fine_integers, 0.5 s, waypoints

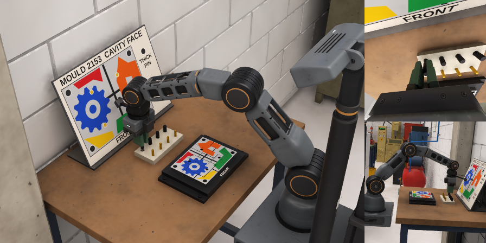R 580 127 61, 1 1 -100, 0 -100 -1, 10. Base. Camera -335 1098 1165, 48 -63 -62, -80 -60 -2
57974,12733,6114,-31307,10,-119,1040,0,0,0

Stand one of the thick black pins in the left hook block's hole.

50177,13178,8114,-31352,-3,-67,2,17,1,3
